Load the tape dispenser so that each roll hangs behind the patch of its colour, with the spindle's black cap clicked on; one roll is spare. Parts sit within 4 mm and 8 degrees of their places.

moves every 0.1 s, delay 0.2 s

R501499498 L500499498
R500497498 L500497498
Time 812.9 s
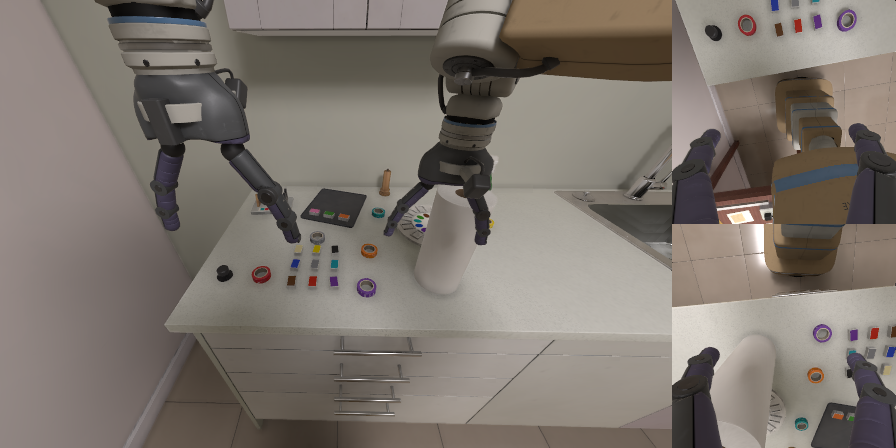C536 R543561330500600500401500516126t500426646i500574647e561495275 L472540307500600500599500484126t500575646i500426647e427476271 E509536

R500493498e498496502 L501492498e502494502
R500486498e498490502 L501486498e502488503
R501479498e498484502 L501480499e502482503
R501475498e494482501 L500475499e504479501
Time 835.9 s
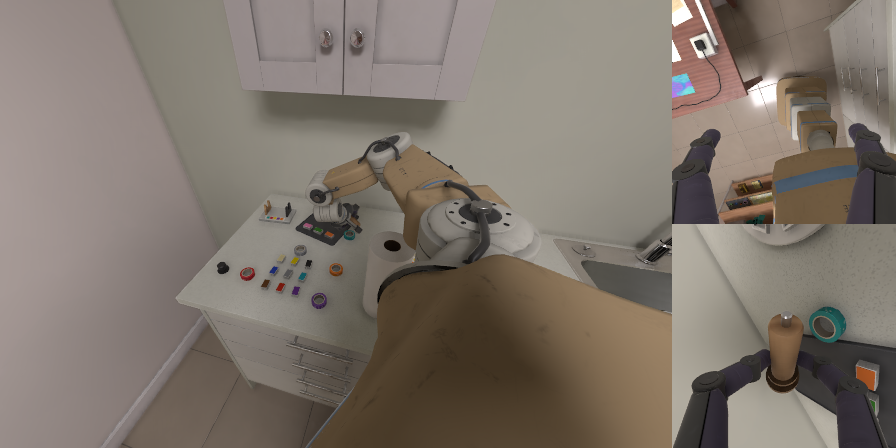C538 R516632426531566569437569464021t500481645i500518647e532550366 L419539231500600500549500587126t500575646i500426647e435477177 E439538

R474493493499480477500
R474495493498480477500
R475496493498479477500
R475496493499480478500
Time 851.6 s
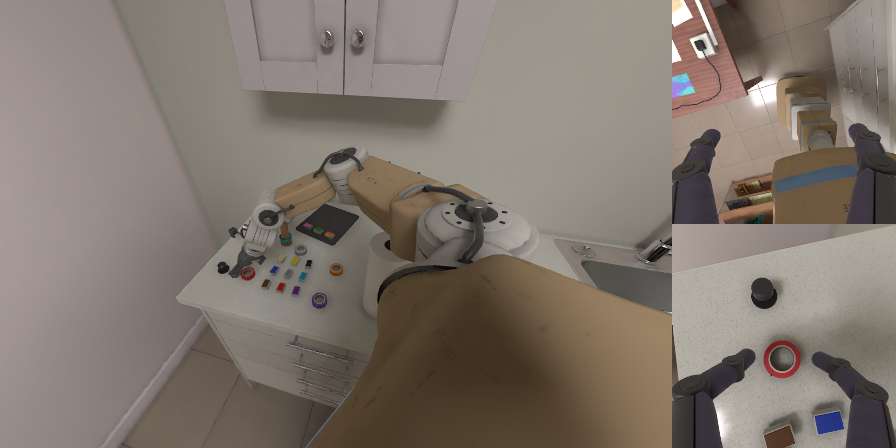C538 R432643378456585529554500584057t500463646i500536646e511554361 L419539231500600500549500587126t500575646i500426647e436476177 E439538

hold
R500505498
R500511498t500504500i500494500
R501513499t500503500i500497500
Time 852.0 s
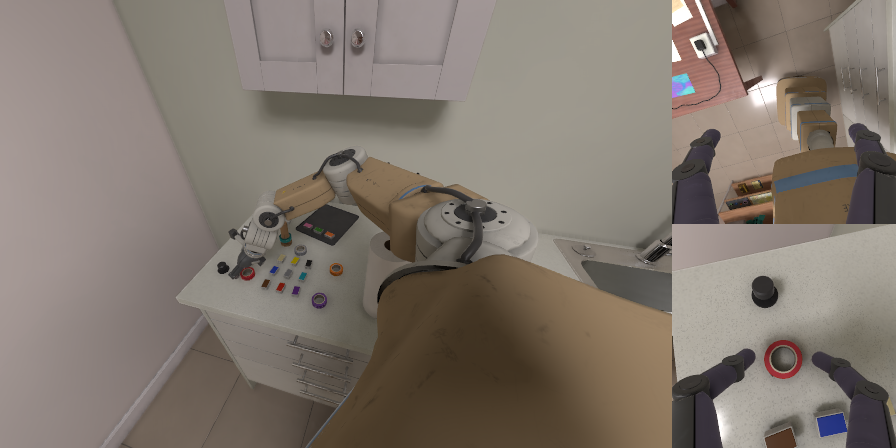C538 R432643378456585529554500584057t500463646i500536646e511555361 L419539231500600500549500587126t500575646i500426647e436476177 E439538

R501510499t500504500i500495500
R501505499t500501500i500501500
R501501498i500501500
hold
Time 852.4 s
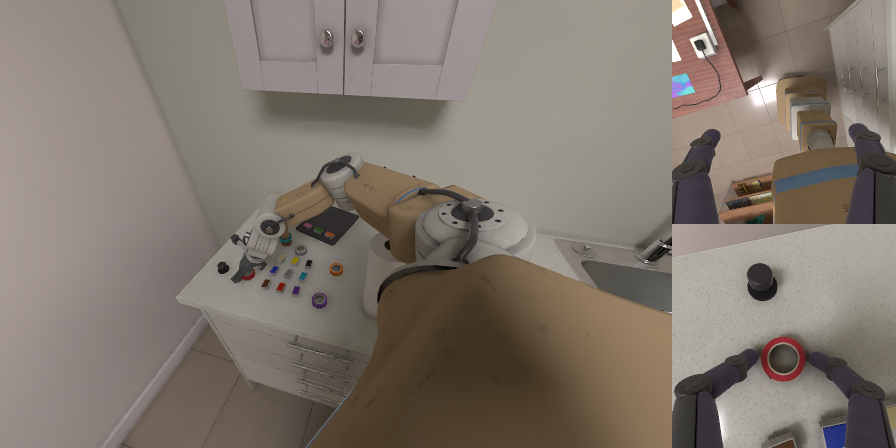C538 R432649378456585529554500584050t500466646i500533646e510558360 L419539231500600500549500587126t500575646i500426647e436476177 E439538

Rt500505500i500495500
Ri500495500
hold
Rt500505500i500495500
Rt500501500
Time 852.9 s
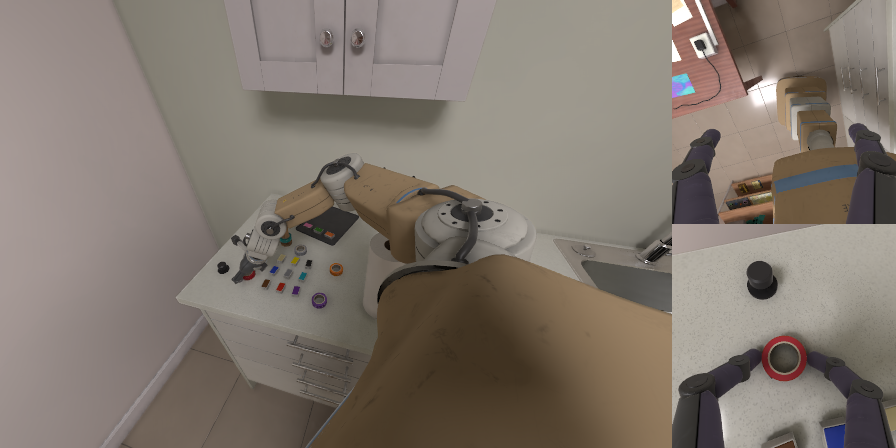C538 R432649378456585529554500584045t500469646i500531646e510558360 L419539231500600500549500587126t500575646i500426647e436476177 E439538

Rt500502499i500495499
Rt500506499i500490498
Rt500509497i500486496
Rt500509498
Rt500510498i500486497
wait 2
R500492499
R501484500500501500500t500507498i500488497
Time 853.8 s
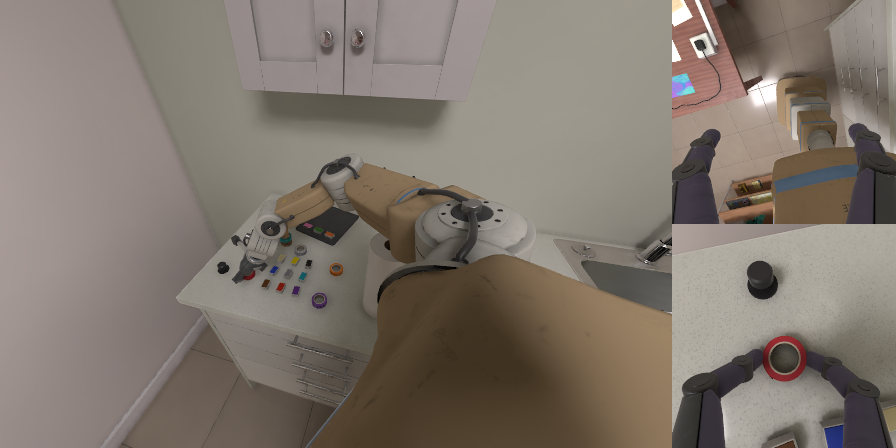C538 R432649378456585529554500584038t500473646i500528646e510558360 L419539231500600500549500587126t500575646i500426647e436476177 E439538

R503474504500504500500t500504499i500493498
R507469508500507500500t500503499i500494499
R511462516500510500500t500504499
R516459523500513500500
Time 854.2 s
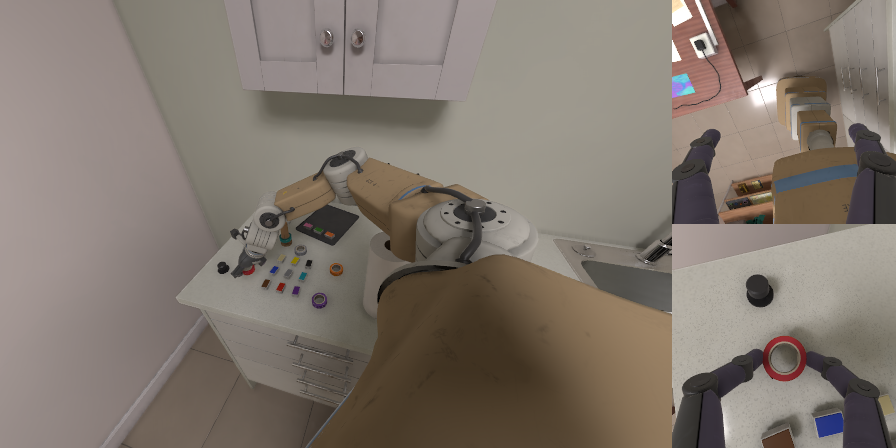C538 R433644379456585530556500583039t500472646i500528646e511555361 L419539231500600500549500587126t500575646i500426647e436476177 E439538

R519460528500514500500t500506499i500492498
R521462531500515500500t500507499i500490498e509480504
R523467534500515499500t500508498i500489497e507483503
R525472538500515499500t500508498i500487497e507487502
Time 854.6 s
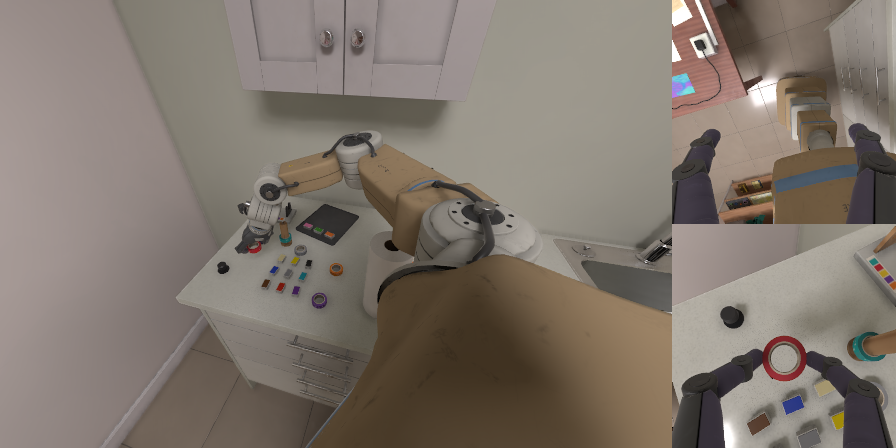C538 R438629388461585536569501573040t500472646i500528647e517548364 L419539231500600500549500587126t500575646i500426647e436476177 E439538

R526482539500514499500t500509497i500486496e506494502
R526491539501513500500t500506499i500490498e505498501
R524500535501511500500t500503499i500494499e502500501
R519505526501508500500e500503500
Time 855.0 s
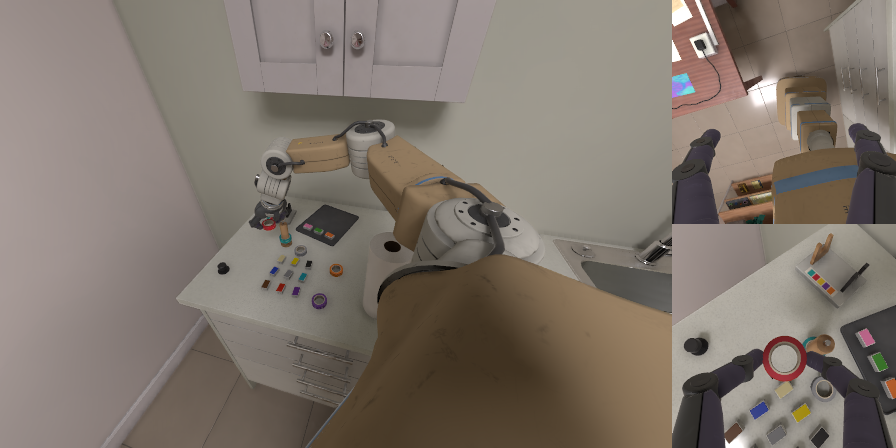C538 R450619406471585543584501555039t500473646i500528646e521543365 L419540231500600500549500587126t500575646i500426647e435477177 E439538

R512507516501505500500
R506509506t500505499
R501505500500501500500t500506499i500492498
Rt500507499i500490498
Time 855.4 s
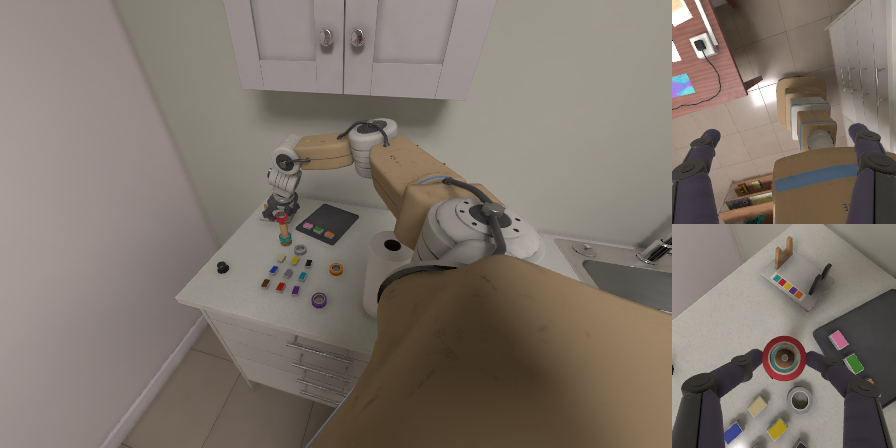C538 R456621416475585547589500546040t500472646i500528647e522542365 L419539231500600500549500587126t500575646i500426647e436476177 E439538

Rt500508498i500489497
Rt500506499i500490498
Rt500504499i500494499
hold
R501498498
hold
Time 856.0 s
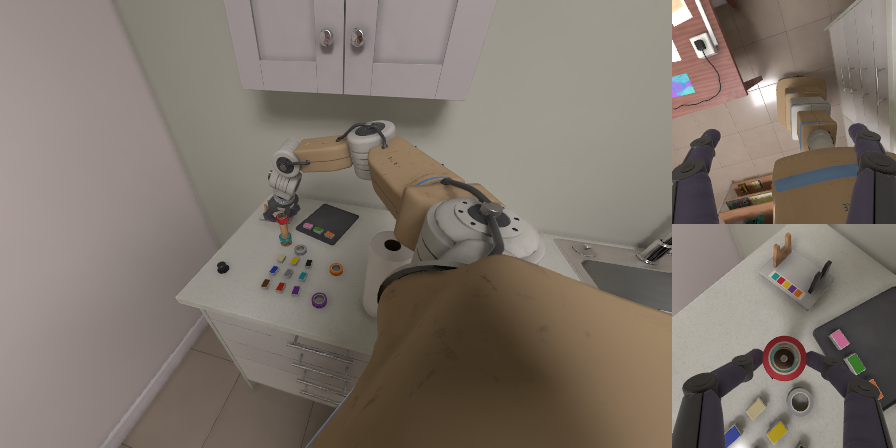C538 R456622416476585547589501546039t500472646i500528647e522543365 L419539231500600500549500587126t500575646i500426647e436476177 E439538

hold
R501503498
R500507497
R500508498
R501506498
R501506498
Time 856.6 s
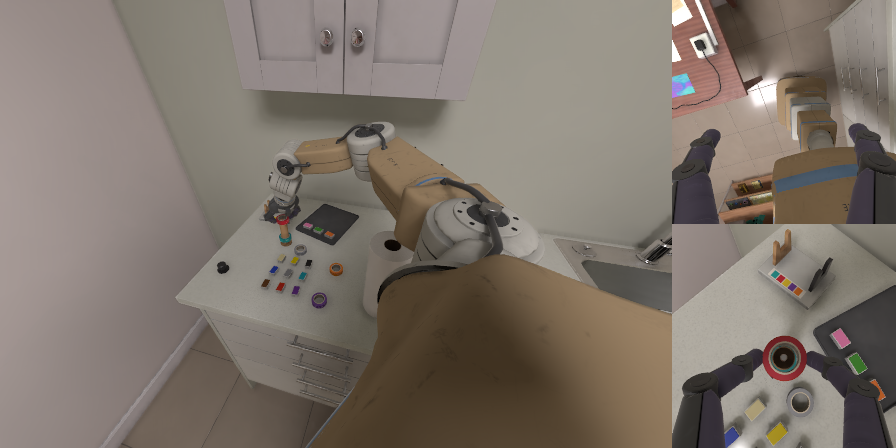C538 R456624416476585547589501546040t500472646i500529647e522544365 L419539231500600500549500587126t500575646i500426647e436476177 E439538

R501507498
R501512498
R500519498
R500523498
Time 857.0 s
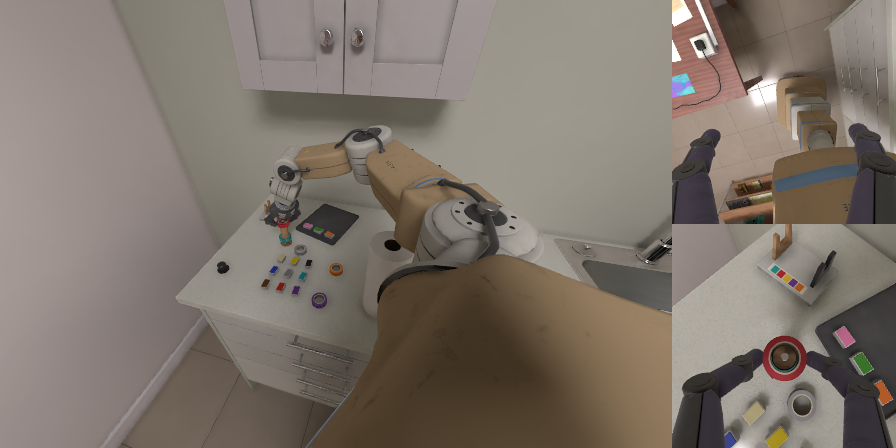C538 R456627416476585547589500546040t500472646i500529647e521546365 L419539231500600500549500587126t500575646i500426647e436476177 E439538

R500522498
R501518498
R501512498t500503499i500495499
R501505499t500501500i500498500
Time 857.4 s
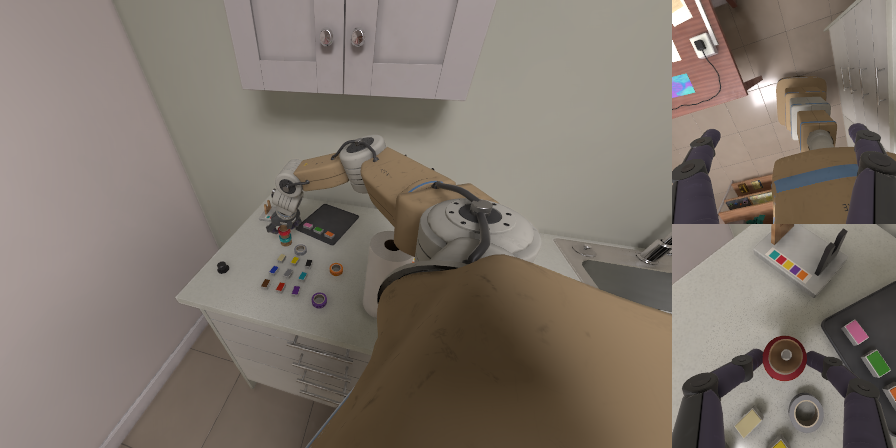C538 R456635416476585547589500546040t500472646i500529647e519551364 L419539231500600500549500587126t500575646i500426647e436476177 E439538

Rt500499500i500501500
R501498498t500497500i500503500
Rt500495500i500505500
Rt500496500
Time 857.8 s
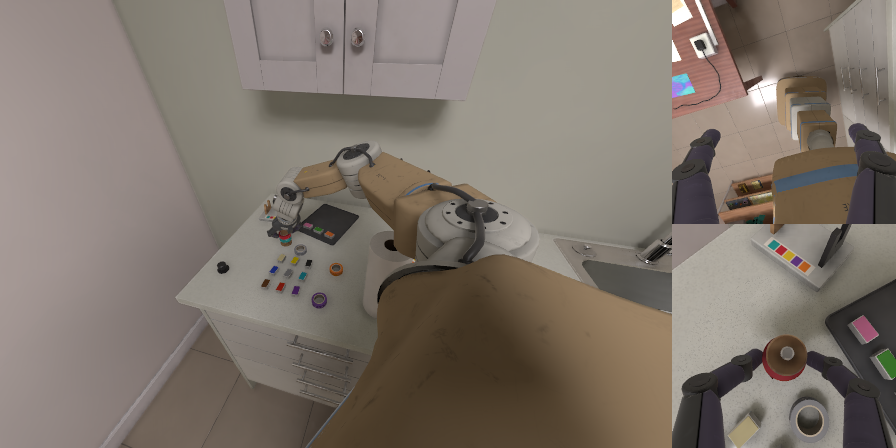C538 R456640416476585547589500546041t500471646i500529647e518553363 L419539231500600500549500587126t500575646i500426647e436476177 E439538

Ri500502500
hold
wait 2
R504496492t500496500i500504500
R509493485
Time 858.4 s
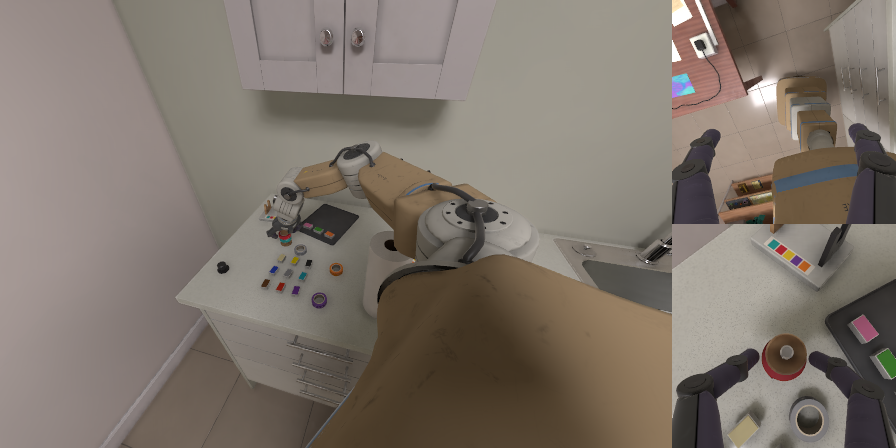C538 R456640416476585547589500546050t500467646i500533647e518553363 L419539231500600500549500587126t500575646i500426647e436476177 E439538

R520491481499502500500i500503500
R531491481498505499500
R544491487497509499500
R554492494497512499500
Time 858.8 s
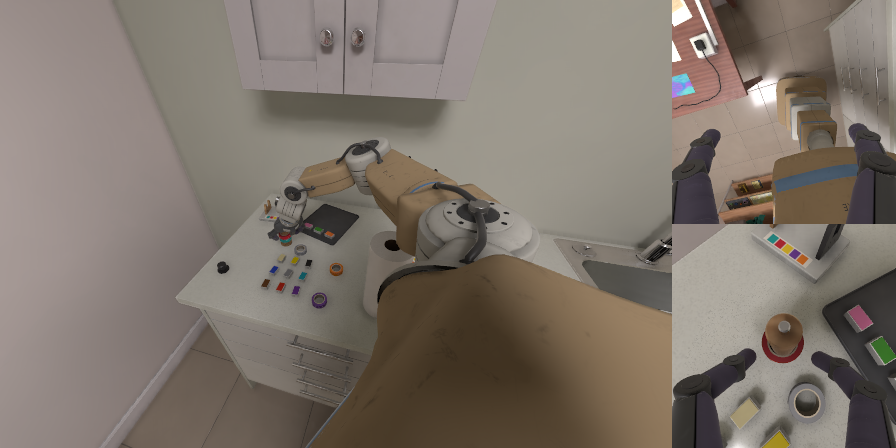C538 R460639411476585547589501545056t500463646i500536647e524551365 L419539231500600500549500587126t500575646i500426647e436476177 E439538

R559493501497514499500
R559494504498515499500
R559495505498517499500
R558495505498517499500
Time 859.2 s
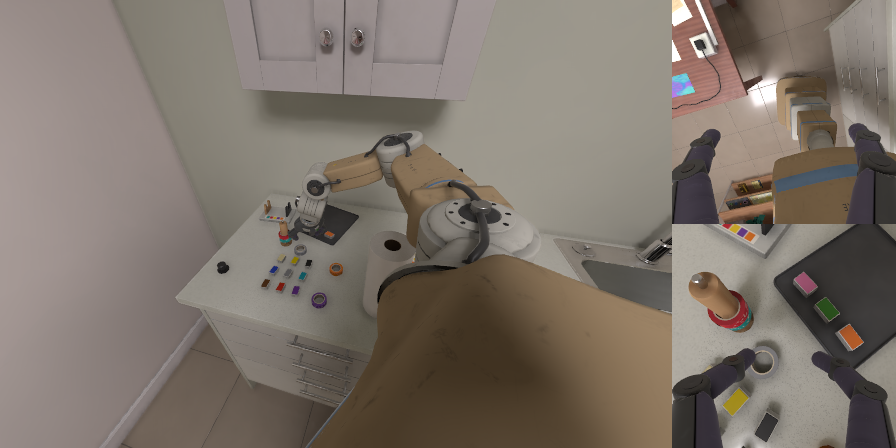C538 R480636409484587546595501531057t500463646i500536647e539548366 L419539231500600500549500587126t500575646i500426647e436476177 E439538

R559495505499518500500
R558496504499518500500
R560497503499518500500
R559496501499518500500
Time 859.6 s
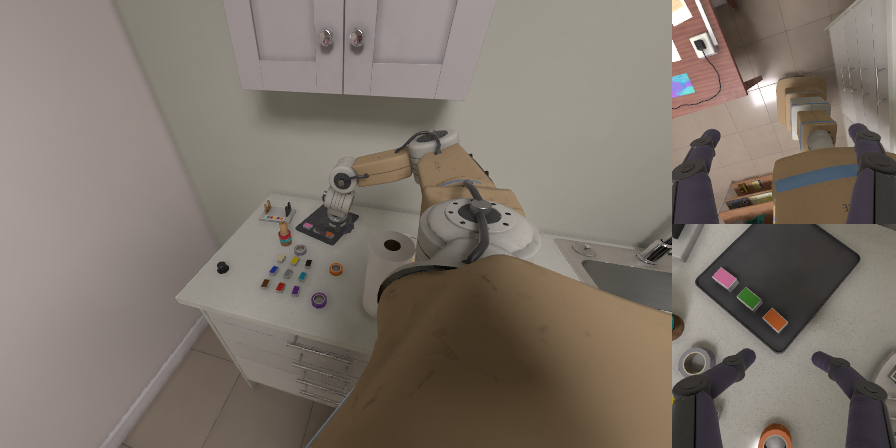C538 R502635411494588547599501510057t500463646i500536647e554547364 L419539231500600500549500587126t500575646i500426647e435476177 E439538

R559496499499518500500
R559496498499518500500
R560497495500518500500
R559498492500518500500
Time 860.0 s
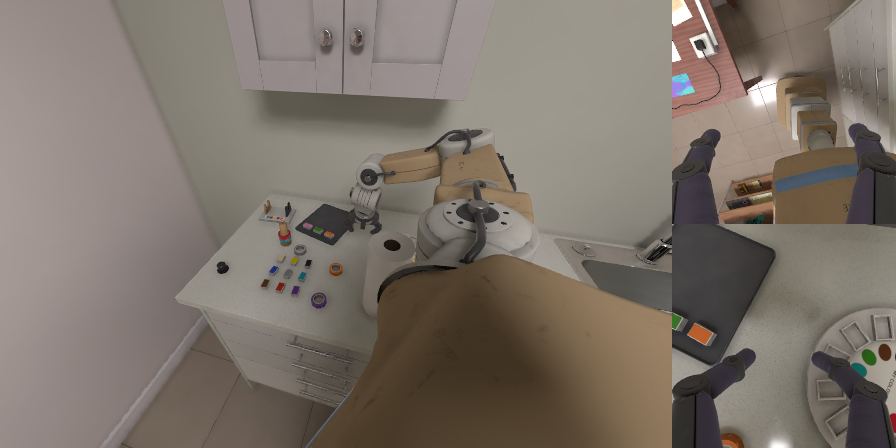C538 R526634412505589546599502485057t500463646i500536647e567545359 L418539231500600500549500587126t500575646i500426647e435476177 E439538

R558500488500517500500e527497483
R556502485500516499500e523499482
R556503481500516498500e522499482
R555503479500515497500e520498483
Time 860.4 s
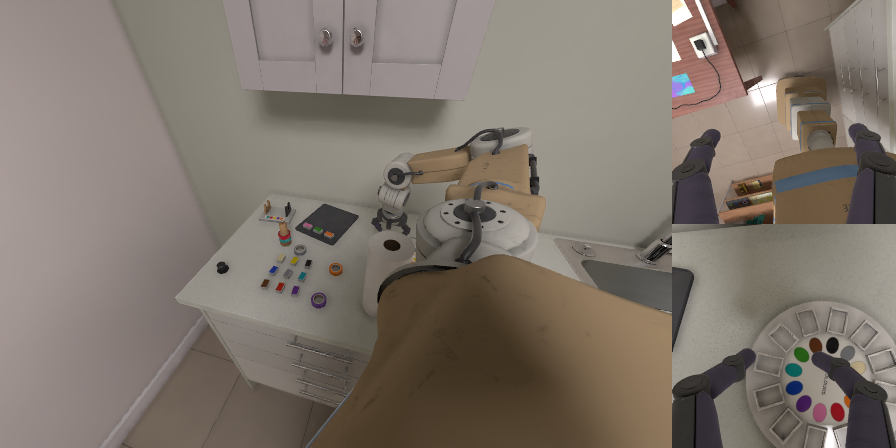C538 R553634410517589542591502458057t500463646i500536647e578543352 L418539231500600500549500587126t500575646i500426647e435476177 E439538

R554504477501515497500
R554505477502515497500
R554505477503515497500
R553506478503515497500e515500483
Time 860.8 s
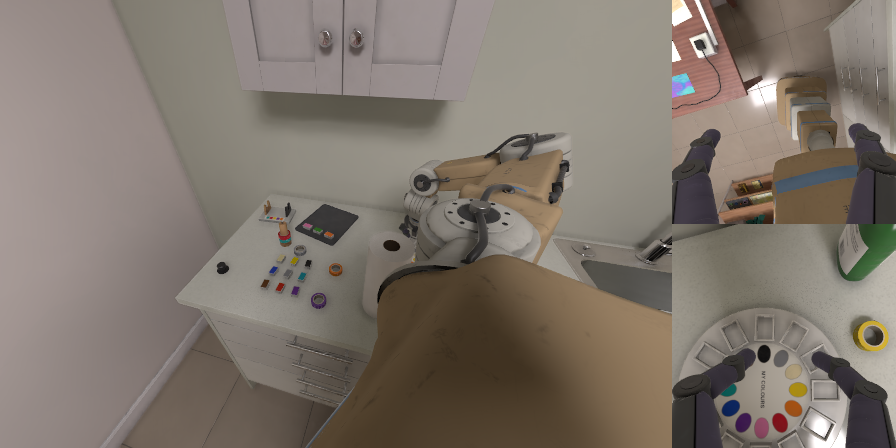C538 R576636402529588537579500439057t500463646i500536647e587542344 L418539231500600500549500587126t500575646i500426647e435477177 E439538

R547507481503513498500e513502485
R538509485502510498500e507503490
R524510490501506499500e504504498
R512509494
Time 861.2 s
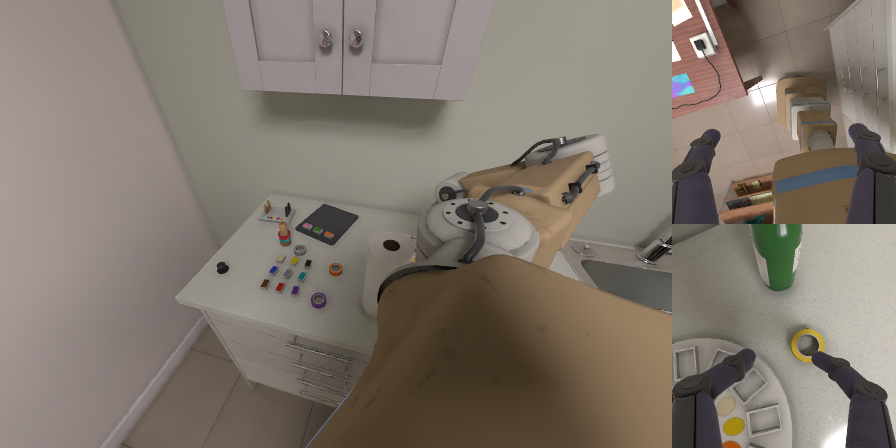C538 R596639394538586534566500425057t500463646i500536647e593541337 L418539231500600500549500587126t500575646i500426647e435477178 E439538

R504505497501501500500
hold
hold
hold
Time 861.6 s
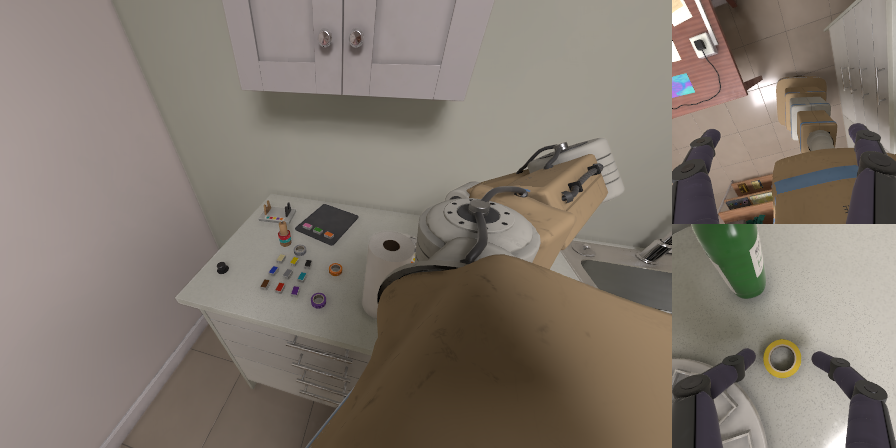C538 R605644391542585532560500420057t500463646i500536647e594542336 L418539231500600500549500587126t500575646i500426647e434477178 E439538

hold
hold
R500499499
hold
R500499499
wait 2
R500504499t500502500i500497500
R500510499t500506499i500491499
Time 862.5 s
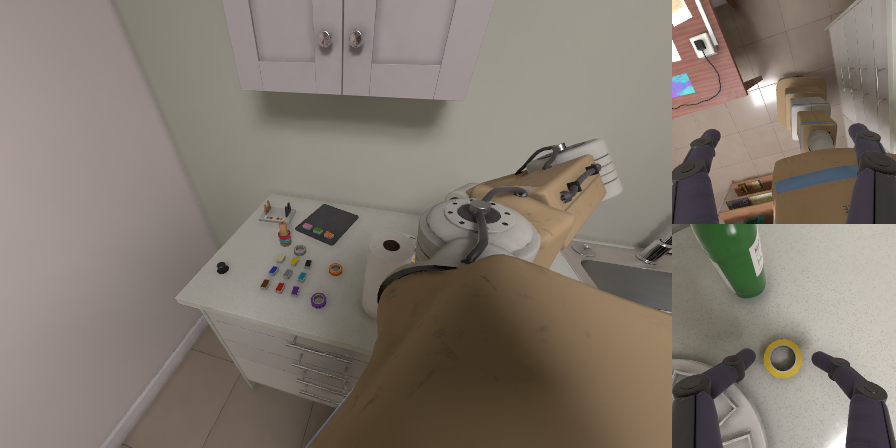C538 R604644391542585532560501420057t500463646i500536647e594543336 L418539231500600500549500587126t500575646i500426647e434477178 E439538

R500512500t500502500i500497500
R501510499t500506499i500492498
R501505499t500499500i500503500
R501501498500500500500
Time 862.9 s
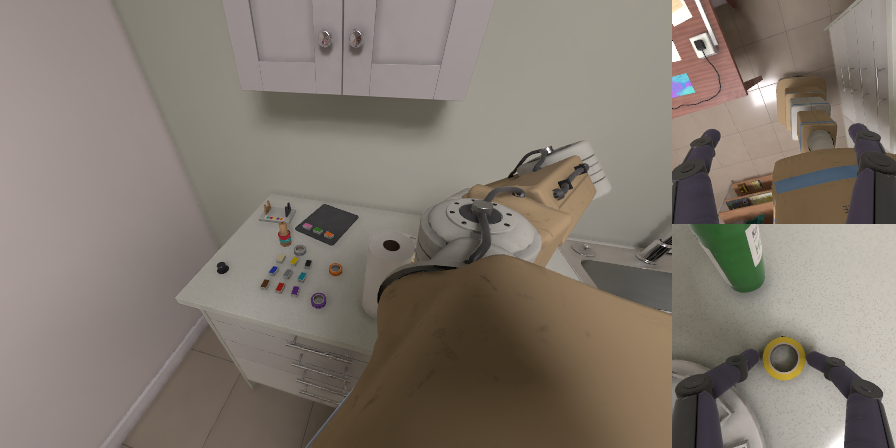C538 R604648391542585532560501420048t500466646i500531646e592544338 L418539231500600500549500587126t500575646i500426647e434477178 E439538

hold
Rt500504501i500496501
Ri500496501
hold
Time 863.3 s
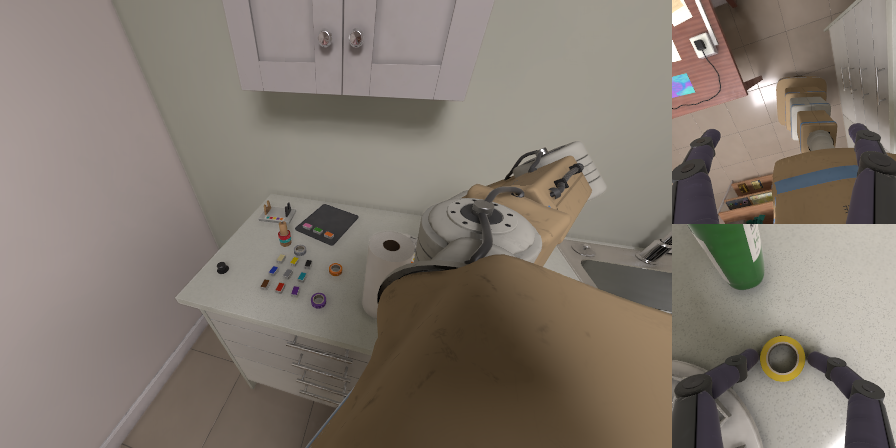C538 R604649391542585532560500420049t500466646i500532646e592545339 L418539231500600500549500587126t500575646i500426647e434477177 E439538

Rt500506500i500495500
Rt500502499i500498499
Rt500505498i500493498
Rt500507498i500487497
Rt500510497i500484496
Rt500509498
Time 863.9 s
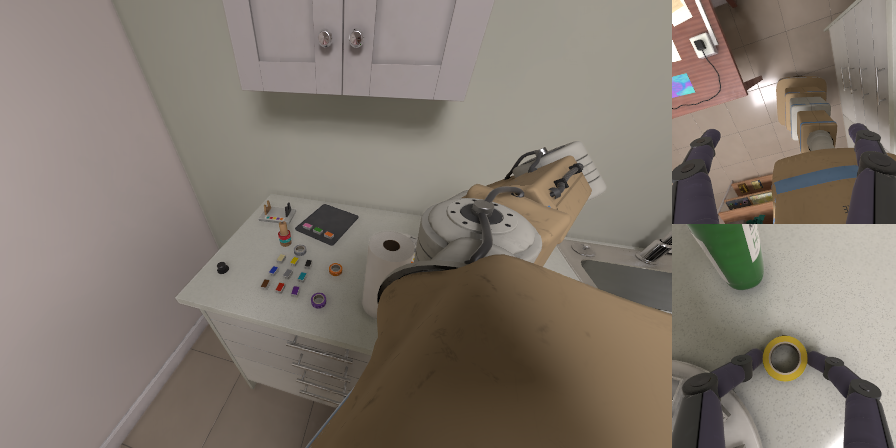C538 R605649391542585532560500420042t500471646i500530647e592545339 L418539231500600500549500587126t500575646i500426647e435477178 E439538

Rt500509498
hold
Rt500509498
hold
R500497499
R499492499
R497485499500499500500
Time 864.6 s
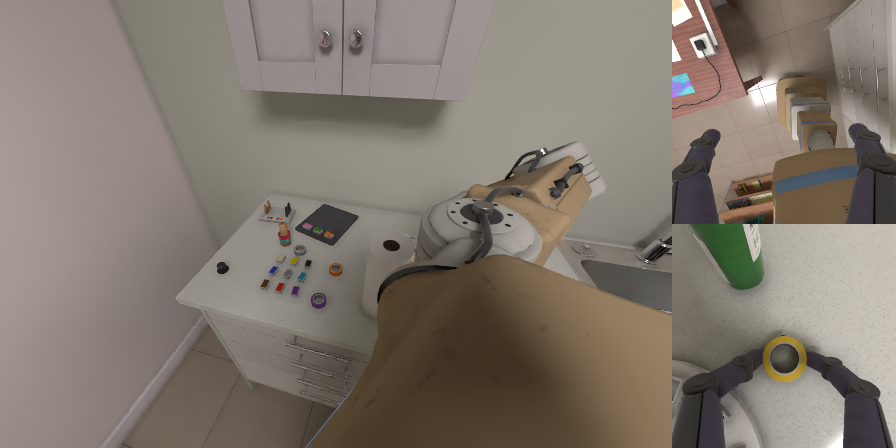C538 R604649391542585532560500420039t500472646i500528646e592545339 L418539231500600500549500587126t500575646i500426647e434477178 E439538

R488477500499496500500e504492494
R478472503499493501500e504490495
R466470505499489501500e501490497
R457470507498486502500e499493500
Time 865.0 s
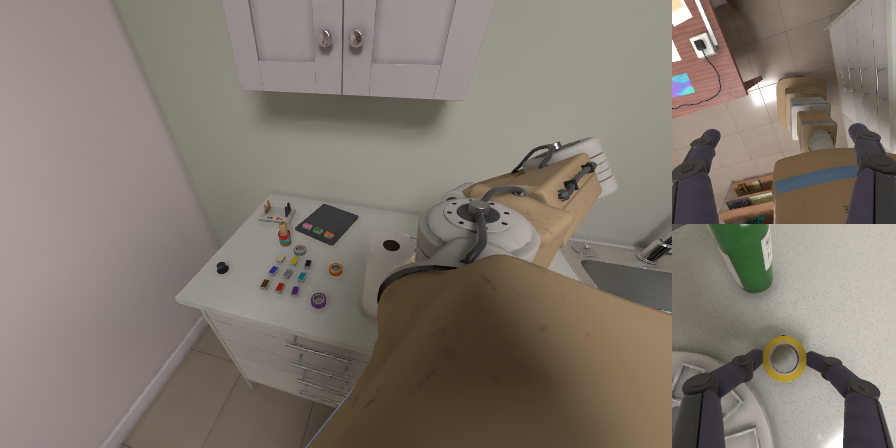C538 R601643392541585533563500423039t500472646i500528646e593543337 L418539231500600500549500587126t500575646i500426647e434477177 E439538

R452473508498485502500
R450474509499483502500
R450477508500483501500
R449479508500483502500e491502512
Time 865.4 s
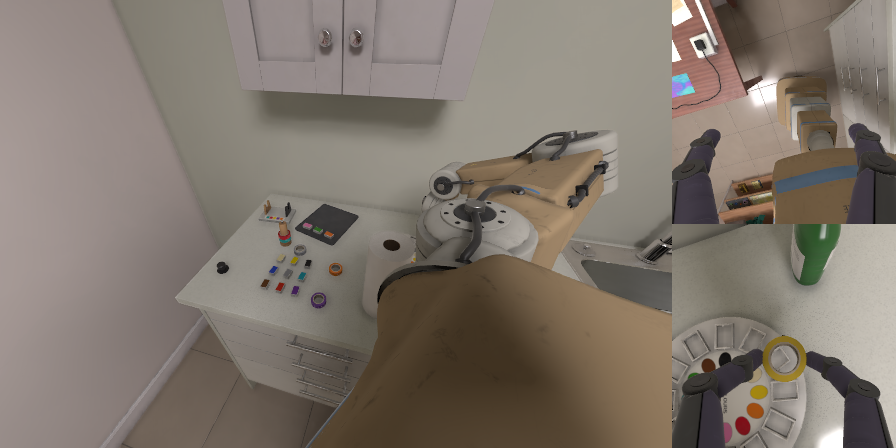C538 R583631396531587538577500436039t500472646i500528646e593539337 L418539231500600500549500587126t500575646i500426647e435477178 E439538

R447480509500483502500
R448482510501483502500
R447484509501483501500
R446485509502483502500
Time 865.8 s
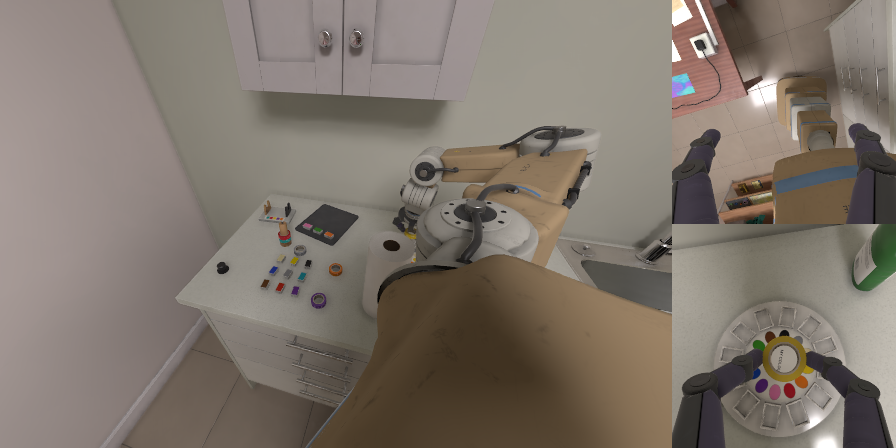C538 R561624400519587545590502457039t500472646i500528646e590539341 L418539231500600500549500587126t500575646i500426647e435477178 E439538

R447486509502483502500
R446487509502483502500
R447488508501484502500
R447490508501485501500
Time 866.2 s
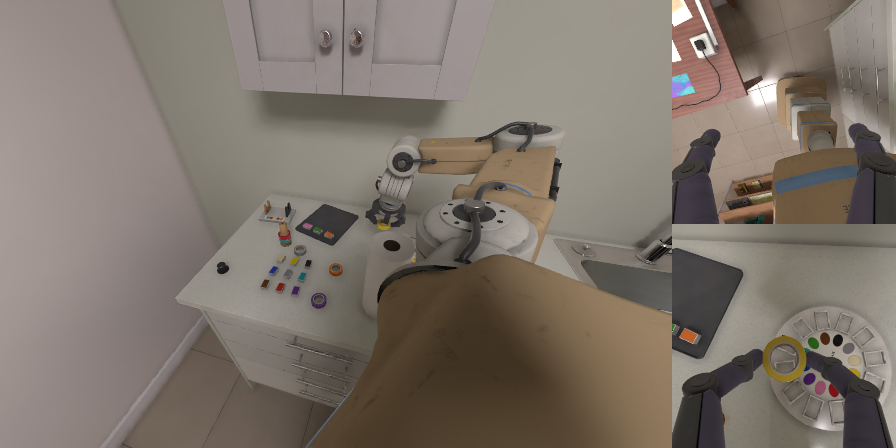C538 R539618404506587550598505481039t500472646i500528646e582540349 L418539231500600500549500587126t500575646i500426647e435477177 E439538

R445491508502485501500
R444493507502485501500
R444495506502485501500
R446496505502486500500
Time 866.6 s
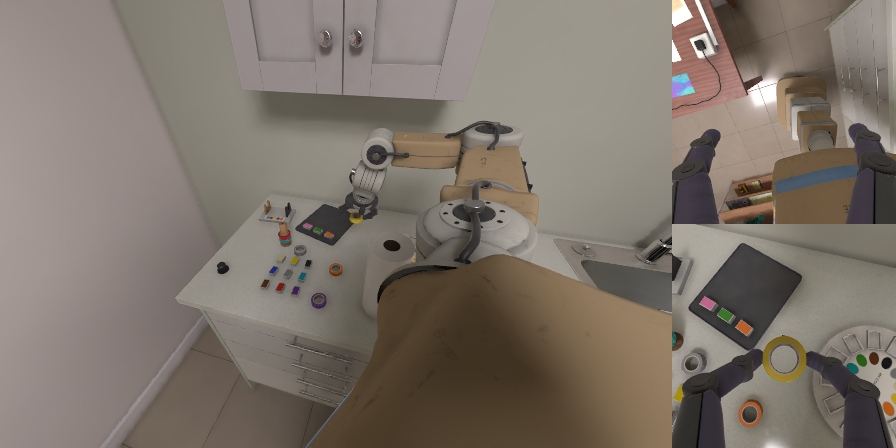C538 R519615408495586551600506499039t500472646i500528646e572542356 L418539231500600500549500587126t500575646i500426647e435477177 E439538

R445498505502486500500
R445500505501487499500e458504513
R445501506501488498500e455503511
R444501506502488498500e453503508
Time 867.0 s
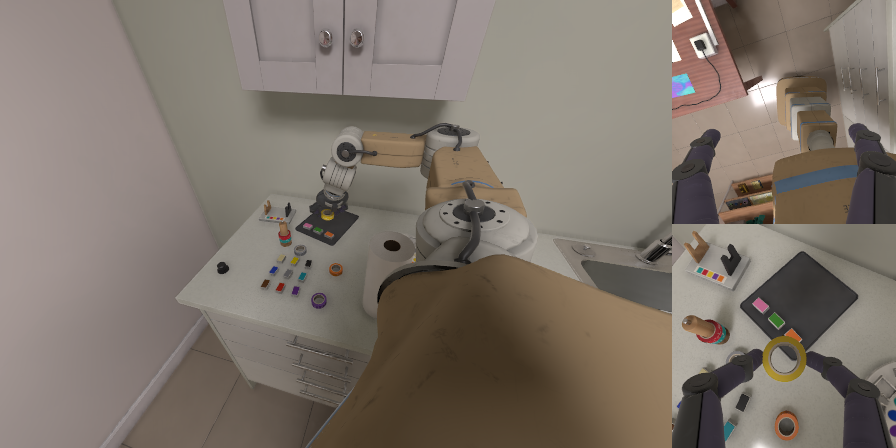C538 R493615411484585550597506522039t500472646i500528646e557544363 L418539231500600500549500587126t500575646i500426647e435477177 E439538

R446505505502489499500
R449506505502490499500
R454508504502491499500
R464509503502494499500
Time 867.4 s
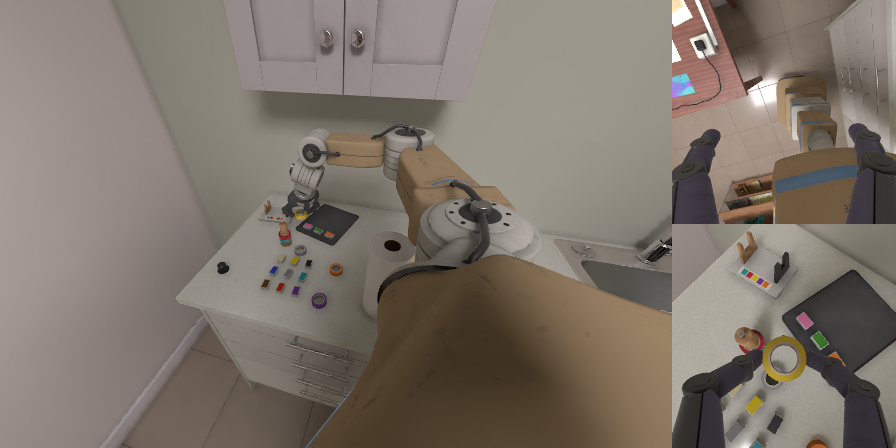C538 R470617414478585548593502538039t500472646i500528646e539546366 L419539231500600500549500587126t500575646i500426647e435477177 E439538

R477511502501496499500
R490510500
R498505499
hold
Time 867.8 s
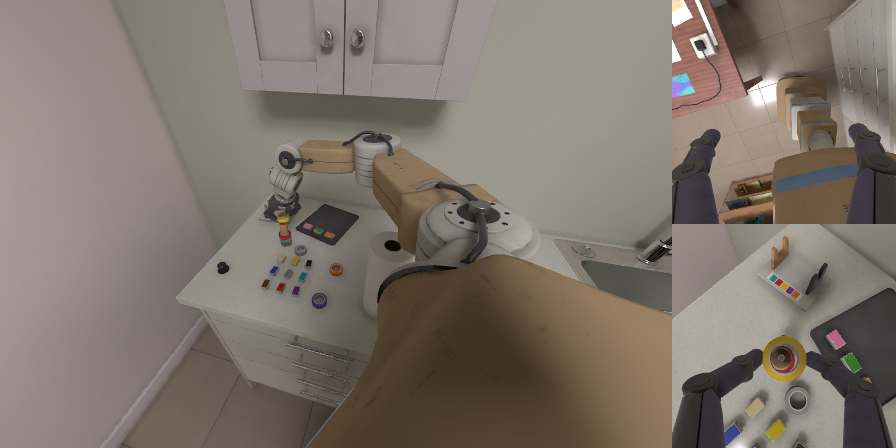C538 R457621416476585547589500545039t500472646i500528646e524548365 L419539231500600500549500587126t500575646i500426647e436477177 E439538

hold
hold
hold
hold
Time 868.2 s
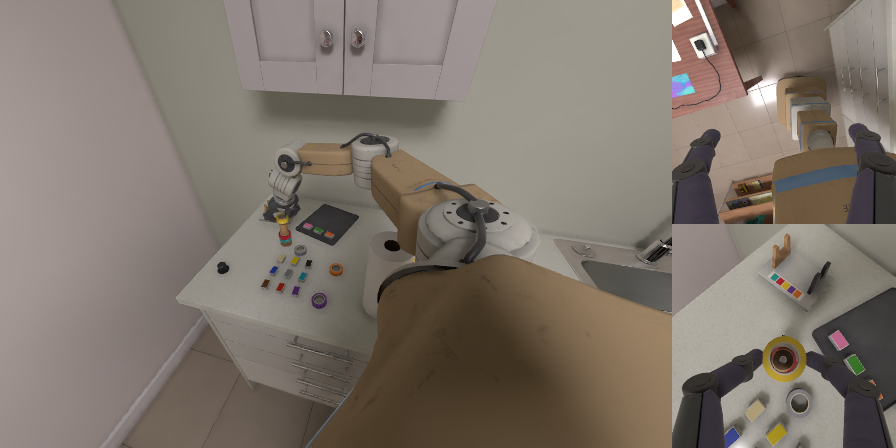C538 R456622416476585547589500546039t500472646i500528646e523549365 L419539231500600500549500587126t500575646i500426647e435476177 E439538

R501498498
hold
R501498497
hold
R501498498
hold
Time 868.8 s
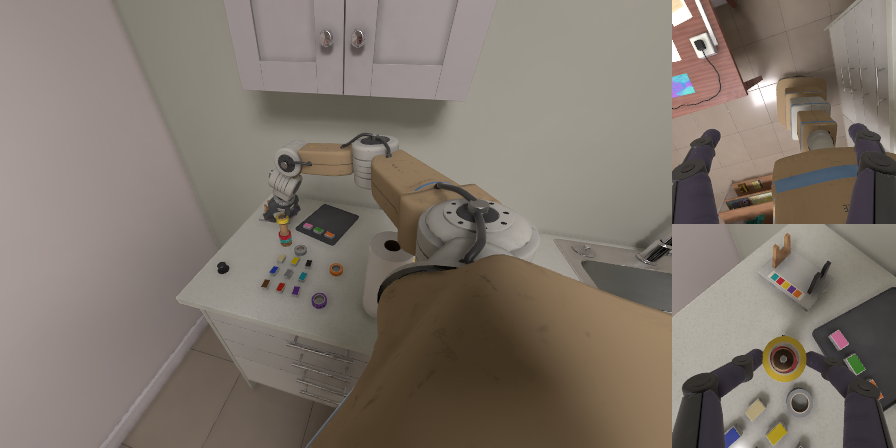C538 R456622416476585547589500545039t500472646i500528646e523549365 L419539231500600500549500587126t500575646i500426647e435477177 E439538

R501500498
R500505498
R500508498
R500507499
R501506499
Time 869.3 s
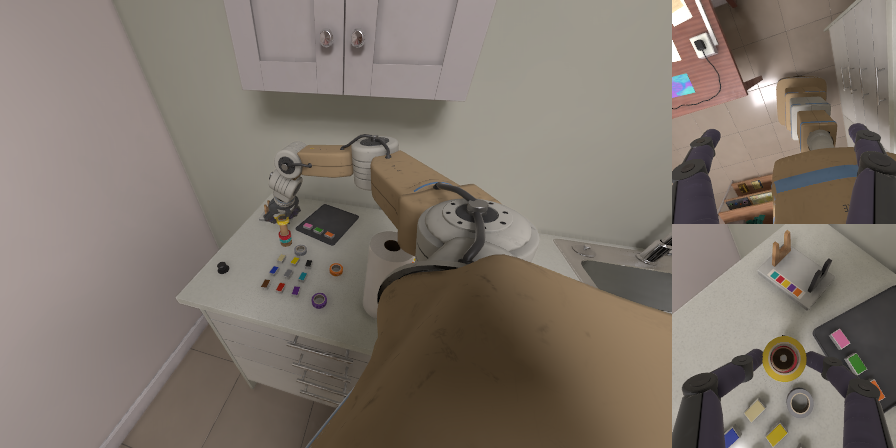C538 R456624416476585547589500545039t500472646i500528646e523550365 L419539231500600500549500587126t500575646i500426647e435477177 E439538

R501508498
R501513498
R501519498
R500520498
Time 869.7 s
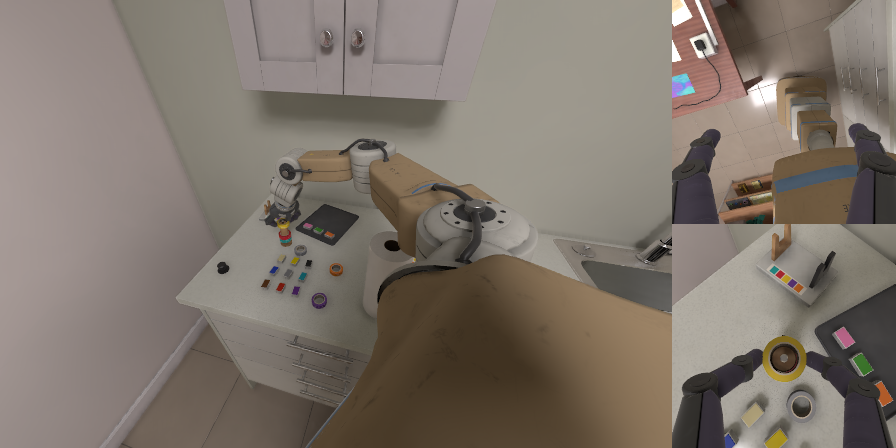C538 R456628416476585547589500545039t500472646i500528646e523552364 L419539231500600500549500587126t500575646i500426647e435477177 E439538

R501517498
R501509498t500505499i500493499
R501502498t500499500i500499500
Rt500498500i500502500
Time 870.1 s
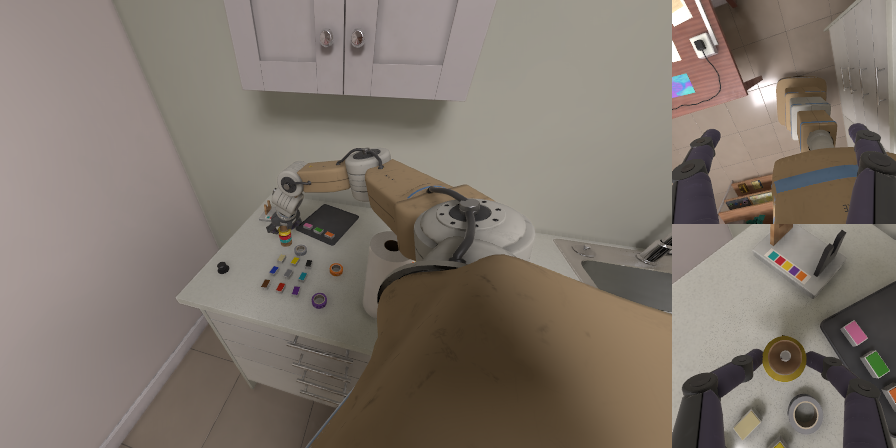C538 R457636416476585547589500545039t500472646i500528646e521555363 L419539231500600500549500587126t500575646i500426647e435477177 E439538

R500498498t500496500i500504500
Rt500497500
hold
Rt500498500
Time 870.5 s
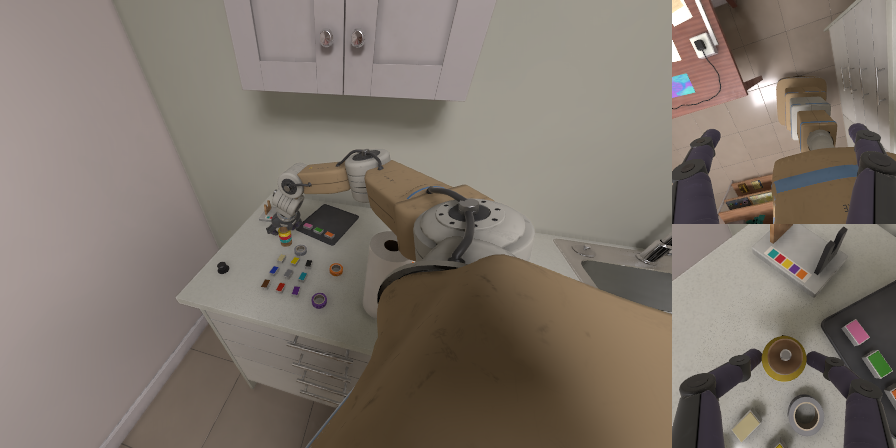C538 R456637416476585547589500545045t500469646i500531646e521556363 L419539231500600500549500587126t500575646i500426647e435477177 E439538

Ri500501500
hold
Ri500501500
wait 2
R504498493t500496500i500504500
R507498486
R512499478499500500500
R517499470
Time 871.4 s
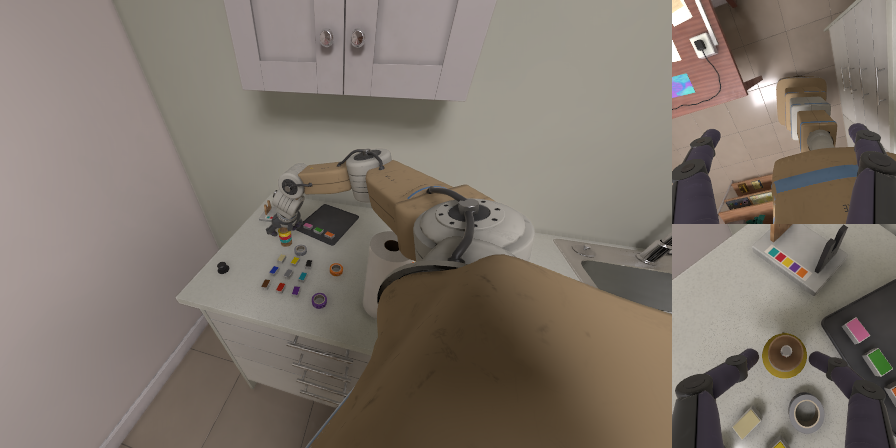C538 R457637415476585547589500545052t500465646i500534646e522556363 L419539231500600500549500587126t500575646i500426647e436477177 E439538

R521499462498502499500
R523499457496504498500
R524500454495504498500
R525500452495504498500
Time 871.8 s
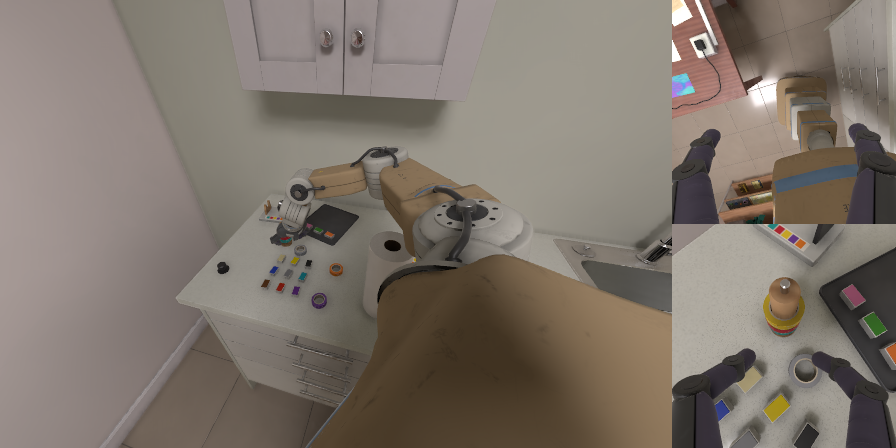C538 R463637404476585546589500545057t500463646i500536646e530555365 L419539231500600500549500587126t500575646i500426647e435477177 E439538

R527500451495504498500
R526500453495505497500
R525500453495505497500e495498500
R525500452495505497500e491495501
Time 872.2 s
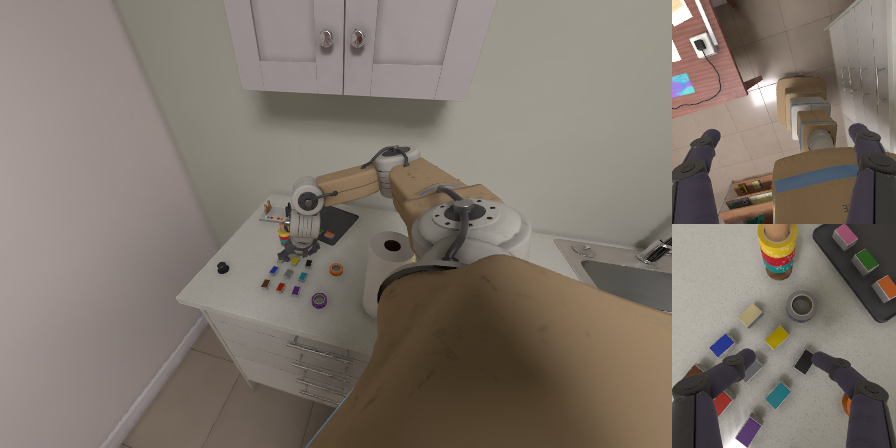C538 R474638383481589542592501539057t500463646i500536646e536555365 L419539231500600500549500587126t500575646i500426647e435477177 E439538

R525502453496504498500e486492500
R524504454496504498500e481490501
R521506461496504497500e478492501
R517507470497503497500e477494499
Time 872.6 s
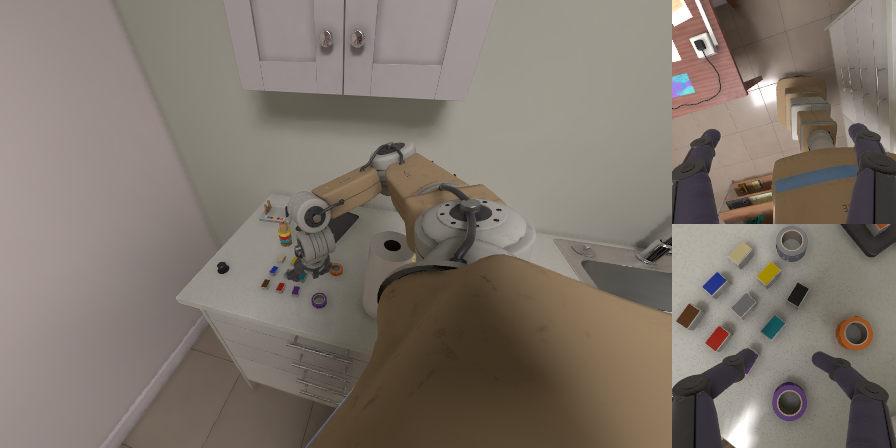C538 R483638366485591538594501534057t500463646i500536646e534553365 L419539231500600500549500587126t500575646i500426647e435477177 E439538

R511508480498502498500e483498499
R505508489e489500499
R503505495
hold
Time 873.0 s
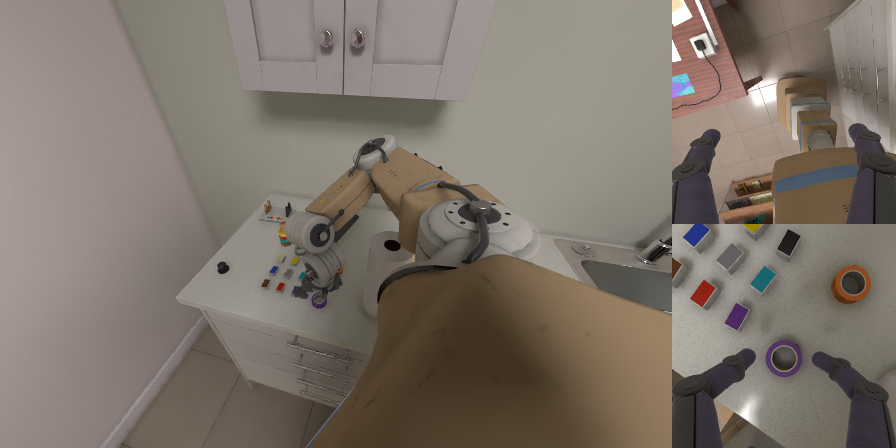C538 R491642353489593534596500530057t500463646i500536646e526551365 L419539231500600500549500587126t500575646i500426647e436476178 E439538

hold
hold
R499504498
R499510498t500504500i500494500
R500513499t500503500i500497500
